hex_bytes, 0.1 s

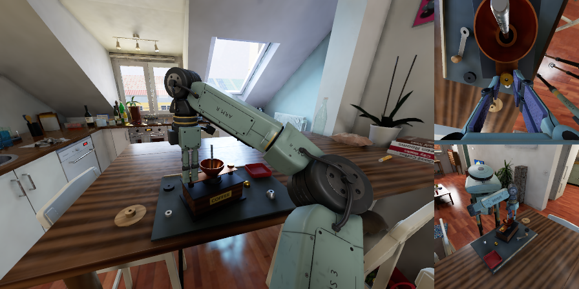R -86 222 382, -3 100 1, 49 2 -87, 25. Base. Head 13 19. Camera 352, 0 32 95, 100 0 0

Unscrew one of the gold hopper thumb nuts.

7FA80D80080A812533D76800800800800800
